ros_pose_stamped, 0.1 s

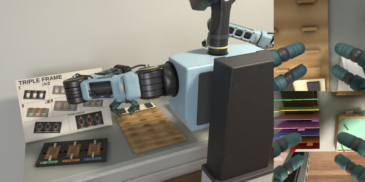R 399 -214 240, 0 0 -100, 0 -100 0, 45, tips 19 -30 115, 19 30 115, -19 30 115, -19 -30 115. L 426 239 69, -5 3 -100, 6 100 3, 36, tips 19 27 111, 19 -26 111, -19 -26 111, -19 25 111. Base. Camera -674 511 726, 87 -27 -42, -32 -95 -5
right_pose: {position: {x: 0.3991, y: -0.2138, z: 0.2402}, orientation: {x: -1.000, y: 0.000, z: -0.002, w: 0.002}}
right_gripper: {position: 0.0445}
right_thumb: {thumb_x: 0.0186, thumb_y: -0.0305, thumb_z: 0.1146}
right_index: {index_x: 0.0186, index_y: 0.0302, index_z: 0.1146}
right_middle: {middle_x: -0.0186, middle_y: 0.0302, middle_z: 0.1148}
right_ring: {ring_x: -0.0186, ring_y: -0.0304, ring_z: 0.1145}
left_pose: {position: {x: 0.4261, y: 0.2395, z: 0.0690}, orientation: {x: -0.031, y: -0.999, z: -0.015, w: 0.027}}
left_gripper: {position: 0.0360}
left_thumb: {thumb_x: 0.0186, thumb_y: 0.0265, thumb_z: 0.1111}
left_index: {index_x: 0.0186, index_y: -0.0257, index_z: 0.1108}
left_middle: {middle_x: -0.0186, middle_y: -0.0259, middle_z: 0.1114}
left_ring: {ring_x: -0.0186, ring_y: 0.0253, ring_z: 0.1109}
base: {forward: 0.0000, left: 0.0000, turn_left: 0.000}

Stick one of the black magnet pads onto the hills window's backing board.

right_pose: {position: {x: 0.3990, y: -0.2138, z: 0.2402}, orientation: {x: -1.000, y: 0.000, z: -0.001, w: 0.003}}
right_index: {index_x: 0.0186, index_y: 0.0295, index_z: 0.1148}
right_middle: {middle_x: -0.0186, middle_y: 0.0306, middle_z: 0.1151}
right_ring: {ring_x: -0.0186, ring_y: -0.0302, ring_z: 0.1142}
left_pose: {position: {x: 0.5029, y: 0.1987, z: 0.0643}, orientation: {x: -0.005, y: -1.000, z: -0.002, w: 0.004}}
left_gripper: {position: 0.0377}
left_thumb: {thumb_x: 0.0186, thumb_y: 0.0272, thumb_z: 0.1114}
left_index: {index_x: 0.0186, index_y: -0.0270, index_z: 0.1112}
left_middle: {middle_x: -0.0186, middle_y: -0.0272, middle_z: 0.1117}
left_ring: {ring_x: -0.0186, ring_y: 0.0266, ring_z: 0.1113}
base: {forward: 0.0000, left: 0.0001, turn_left: 0.000}
